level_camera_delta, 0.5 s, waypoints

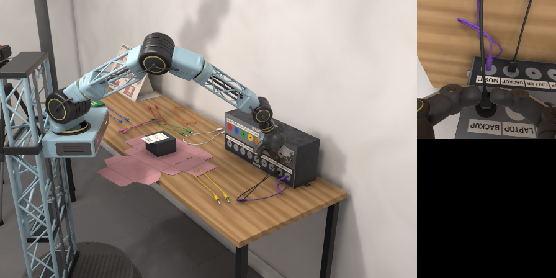R 303 972 1883, 36 91 22, -60 4 80, 9, tips 0 -18 159, 30 108 170, 0 14 161, -30 95 176. Base. Camera 1112, 0 42 91, 100 0 0

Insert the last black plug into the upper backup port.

R510504507500500500491t500521486i500500500m500470479r500501500 B500500500
